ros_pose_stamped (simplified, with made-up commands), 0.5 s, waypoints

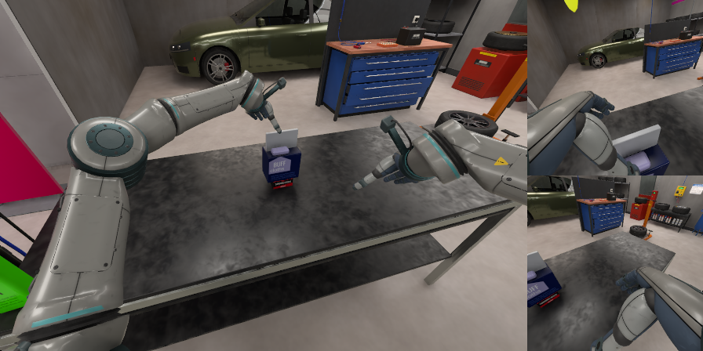R 606 -63 279, 14 51 -85, 88 -47 -13, 93, tips 15 -10 122, 21 103 119, 4 105 123, -13 105 119, -28 101 98. L 787 257 286, 36 -37 -86, -77 -63 -5, 93, tips 15 10 122, 21 -103 119, 4 -104 123, -13 -105 120, -28 -99 100. Camera 129 31 632, 71 28 -65, 37 -93 0
right_pose: {position: {x: 0.6057, y: -0.0631, z: 0.2785}, orientation: {x: -0.834, y: -0.480, z: -0.195, w: 0.191}}
right_gripper: {position: 0.0931}
right_thumb: {thumb_x: 0.0148, thumb_y: -0.0097, thumb_z: 0.1220}
right_index: {index_x: 0.0213, index_y: 0.1034, index_z: 0.1191}
right_middle: {middle_x: 0.0039, middle_y: 0.1051, middle_z: 0.1229}
right_ring: {ring_x: -0.0126, ring_y: 0.1054, ring_z: 0.1195}
right_little: {little_x: -0.0284, little_y: 0.1015, little_z: 0.0984}
left_pose: {position: {x: 0.7869, y: 0.2571, z: 0.2860}, orientation: {x: 0.868, y: -0.418, z: 0.252, w: 0.094}}
left_gripper: {position: 0.0931}
left_thumb: {thumb_x: 0.0152, thumb_y: 0.0096, thumb_z: 0.1220}
left_index: {index_x: 0.0214, index_y: -0.1029, index_z: 0.1192}
left_middle: {middle_x: 0.0036, middle_y: -0.1044, middle_z: 0.1227}
left_ring: {ring_x: -0.0126, ring_y: -0.1046, ring_z: 0.1198}
left_little: {little_x: -0.0278, little_y: -0.0987, little_z: 0.1000}

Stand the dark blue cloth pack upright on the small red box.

right_pose: {position: {x: 0.6055, y: -0.0632, z: 0.2784}, orientation: {x: -0.834, y: -0.480, z: -0.195, w: 0.190}}
left_pose: {position: {x: 0.7727, y: 0.2643, z: 0.3149}, orientation: {x: 0.876, y: -0.400, z: 0.256, w: 0.082}}
left_thumb: {thumb_x: 0.0152, thumb_y: 0.0103, thumb_z: 0.1218}
left_index: {index_x: 0.0213, index_y: -0.1032, index_z: 0.1187}
left_middle: {middle_x: 0.0037, middle_y: -0.1053, middle_z: 0.1225}
left_ring: {ring_x: -0.0125, ring_y: -0.1046, ring_z: 0.1197}
left_little: {little_x: -0.0284, little_y: -0.1015, little_z: 0.0987}
